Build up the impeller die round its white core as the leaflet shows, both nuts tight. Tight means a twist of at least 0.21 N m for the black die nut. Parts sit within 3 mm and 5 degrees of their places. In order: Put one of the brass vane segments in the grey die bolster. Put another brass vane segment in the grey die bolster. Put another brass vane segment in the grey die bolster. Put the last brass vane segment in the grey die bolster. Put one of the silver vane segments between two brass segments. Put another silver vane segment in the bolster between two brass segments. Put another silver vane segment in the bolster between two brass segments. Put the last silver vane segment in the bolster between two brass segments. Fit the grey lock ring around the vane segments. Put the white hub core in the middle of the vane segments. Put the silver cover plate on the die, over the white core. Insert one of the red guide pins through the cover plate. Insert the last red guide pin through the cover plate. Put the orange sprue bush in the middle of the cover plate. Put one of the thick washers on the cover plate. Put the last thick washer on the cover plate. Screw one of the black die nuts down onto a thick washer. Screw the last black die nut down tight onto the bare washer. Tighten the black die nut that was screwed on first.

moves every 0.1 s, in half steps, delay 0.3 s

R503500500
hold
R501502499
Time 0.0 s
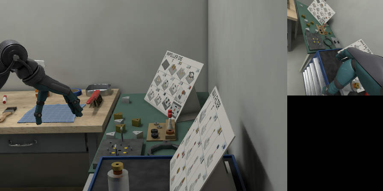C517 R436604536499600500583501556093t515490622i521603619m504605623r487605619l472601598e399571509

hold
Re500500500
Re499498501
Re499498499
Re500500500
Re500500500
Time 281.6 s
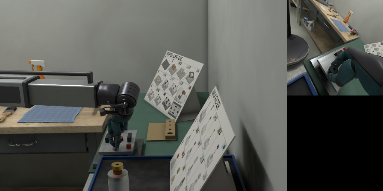C517 R470653599495600497463501593022t514526622i523562623m506563623r492528565l483531556e462602583

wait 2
R501502501500522500500t501510498i499495499m500497499r500500499
R501502501500548497500t501500500i501500500m500499500r499500500l499500500
R501502499501576496500t500499500i500501500m500501500r499500500l500500499
R501502499501598496500r501500500l501500500
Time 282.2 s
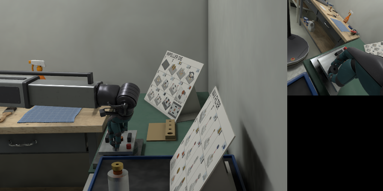C517 R470653599495600497465501594022t514526622i523562623m506563623r492528565l483531556e461603582

R501502499501606496500r501500500l501500500
R503500500500608494500
R503498500497608494500
R503498500497608494500i499498500m500498499
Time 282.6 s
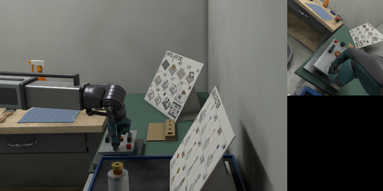C517 R470654599496600500525501597026t514524622i524565623m506566623r492528565l483531556e443603579

R503498500497608494500
R500498500499608496500m500498499
R500496500497608497500
R501496501499608499500i500497500m500498500
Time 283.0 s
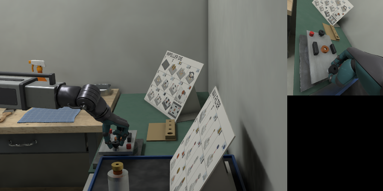C517 R471654599498600501587501549026t514524622i524565623m506565623r492528565l483531556e424603591

R501498501499608499500t500502500
R500498500499608499500m500497500
R500498500497608500500m500497499
R500498500497608500500i499497500m500496499
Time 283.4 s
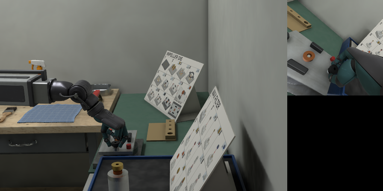C517 R470654599499600502595502470026t514524622i524564623m506565623r492528565l483531556e420603608

R500498500497608500500i499496499
R500498500499608501500m499497498
R499498501499610501500t501502499
R499498501499610501500t501503499
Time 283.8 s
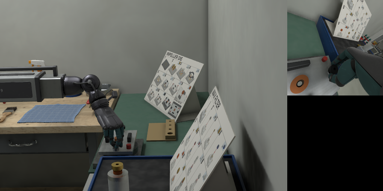C517 R470654598501600502544501410025t514525622i524564623m506565623r492528565l483531556e432603622

R499498501500608503500
R500498503500600503500t501505499i499498500m501500500r499503513l499501514
R500498503500564503500t502509499m501499500r499502511
Rt502513497i499495499m501496499r500501504l500501507
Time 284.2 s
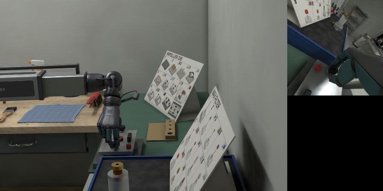C517 R470654598502600501464501407024t514524622i524564623m505564622r492528565l483531556e454603624

Rt502511497r500499496l502500497
Rt501506498i500497499m500498499
Rt501505499i500498500m500499500r500499496l501500497
Rt501504499r500500497
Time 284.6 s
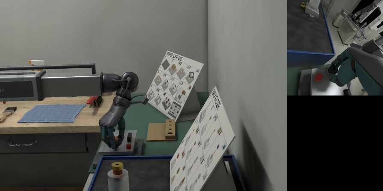C517 R470653598501600500432501427023t514526622i523564623m506564622r492530575l482531567e461603621

Rt501505499m500498499
R500496500t501504499m500499499l500500501
Ri500499499r500501500l500500502
Rt501503499r500501501l500500503
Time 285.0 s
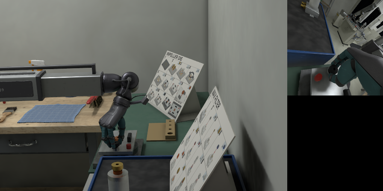C517 R470653598501600500432500426024t514525622i524565623m506565623r492529571l483531562e461603621

Rr500500502l500500504
Rt501504499
Rt501502500l500500501
R500500503t500501500i500501500m500501500r500500498l500500498
R501500504500498500500t500499500r500500498
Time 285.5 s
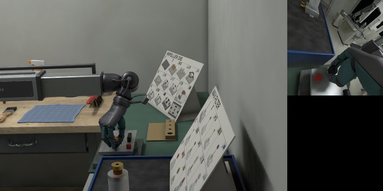C517 R470653598501600500432500426025t514524622i524564623m506565622r492530573l482531566e461602621

Ri500501500m500501500
R503498503500472500500t500498500i500501500m500501500
R501500504499426501500i500501500m500502500
R501500504499396501500t500498500i500503500m500503500
R500498503500384500500t500499500i500502500
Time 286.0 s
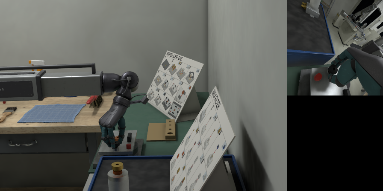C517 R470653598500600500439501421028t514523622i524566623m506566622r492530572l482531564e459602622

R500498503499382499500t500501500
R500498503499384499500i500501499r500500502l500500502
R500500503499384499500
R499500501500384497500
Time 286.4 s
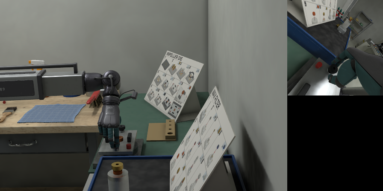C517 R470653599499600501517501401032t514522622i524569624m506569622r492530571l482531564e438602624

R499498499500386497500
R500498497500388497500
R501498499500390497500
R501500499500390497500
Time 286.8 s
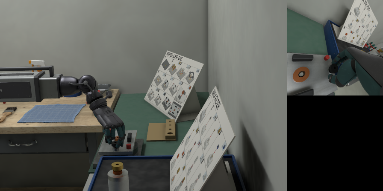C517 R469653599498600500586502450032t514523622i524570623m506570623r492530573l482531566e420602612

R501500499501390499500
R501500499503388500500
R504500499503384500500m500499500
R504500499503382500500
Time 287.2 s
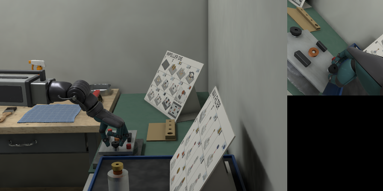C517 R469653599499600498595501530032t514523622i524570623m506570623r492530573l482531566e421602594

R503500500501384501500
R503500500501384501500
R504500501503384503500
R504500501500384503500r500501500
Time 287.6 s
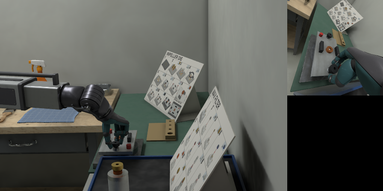C517 R470653599501600499538501592032t514523622i524570623m506570623r492530573l482531566e439602580

R504498501500402503500
R503498503501446504500i500502501r500501501l501501502
Rt500501500i499501500m500501500r499500503l500501503
Rr499500502
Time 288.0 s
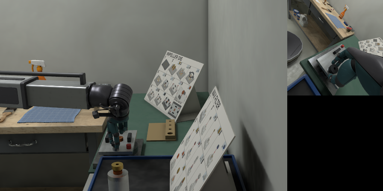C517 R470653598501600500459500591032t514523622i524570623m506569623r492531574l482531566e461602581

Rr499500502l500501502
Rr500500502l500501502
hold
R501502501
Rl501500501
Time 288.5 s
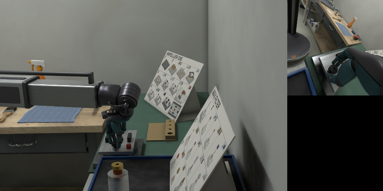C517 R470653599500600501452499588032t515524622i523571623m506570623r491531578l482532569e463602582

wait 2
R501500501499502499500t500504499i500499500m500498500l500500501
Rt500505499i500497500m500496500
R501500501500502500500t500504500
R501500501500510500500i500497500
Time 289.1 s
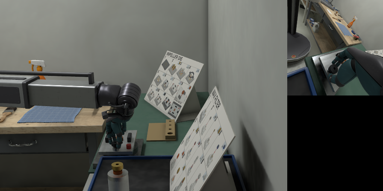C517 R470653599500600501452499588031t515524622i523571623m506570623r491531578l482532570e463602582

R501500501499550501500t501505499i500499500m500497499r500500499
R499500501500592500500t502517494i499493499m500491497r500499497l501500497
R499500501501612499500t504526489i498488497m500487495r500499496l502499496
R499498501500616500500t503522491i499490497m500489495r500499496
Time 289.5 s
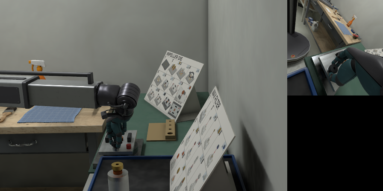C517 R470653599500600500460500592025t515528622i524568623m506567623r491531578l482532570e459602580

R500498503500616500500t503520493i499489498m499489496r500499496l502499496
R500498503500616497500t503518494i499490498r500499496l501499496
R499498504500616497500i498491498m500490497r500499496l501499496
R499498504500616497500t502515495i498493499m500492498r500499496l501499496
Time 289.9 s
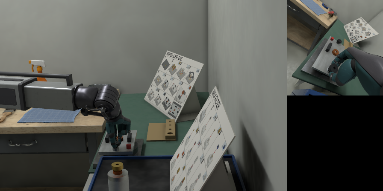C517 R470653598498600499541501591022t514530621i524567622m506566622r492530575l483531566e437602581

R501498504499614499500t502512496i499495499m500494498r500499496
R501498504499612499500t502509497i499496499m500495498r500499496l500500498
R500498506497610497500t502507498i499497499m500496498r500499496l500501499
R503498506497610497500t502506498r500500497
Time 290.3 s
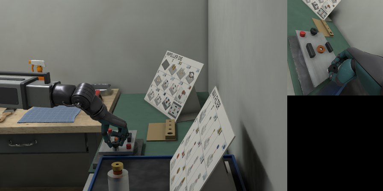C517 R470653599498600501593501537022t514530622i524567623m506566623r492529571l484530561e423602591

R503498506499612499500t502508498i499494499m500494498l500501499
R504498504497614500500t502513496i499492499m500491498r500501498
R504498504499616501500t503517494i499490498m500490497r500500497
R504498504499616501500t503516495i499491498r500500497
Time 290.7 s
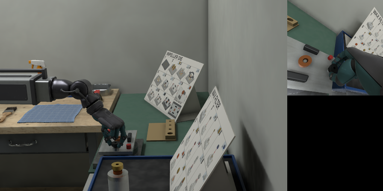C517 R470654599499600502590502456023t515529621i523568623m506567623r492528567l484530558e419602609

R504498504499616501500t503514496i499493498m500492497
R506498503499616501500t502512497i499494499m500493498r500501498l501500500
R504498501500618503500t502511497i499494499
R504498501500614503500t502510497m500494498r500501498
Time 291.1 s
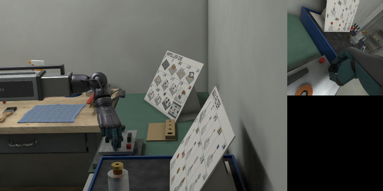C517 R470653599501600502515502401022t514530621i524567623m506566623r492528565l483531557e440602625

R504498501500576503500t502508497i499496499
R504498501500530503500t502507498m500495498
R501498501t502506498m500495498l500500501
Rt503508498m500494498
